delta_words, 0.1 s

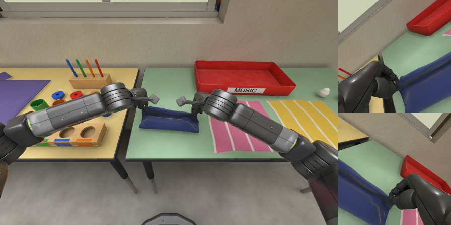R 111 436 406, -9 98 17, 6 -17 98, 0, tips 16 41 125, 22 52 126, 4 49 126, -13 47 122, -28 49 109. L -107 433 426, 9 98 16, -10 17 -98, 0, tips 14 -44 123, 21 -55 126, 4 -53 124, -12 -50 121, -28 -52 109. Base. Head 0 40. Camera 512, 0 74 68, 100 0 0

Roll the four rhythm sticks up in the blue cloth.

R left 1 down 3 near 11 tipaway 1t501516494i498490496m501496497r500500500l500500500 L left 1 down 3 near 12 tipaway 1t502492497i500506497m500500500r500500500l500500500
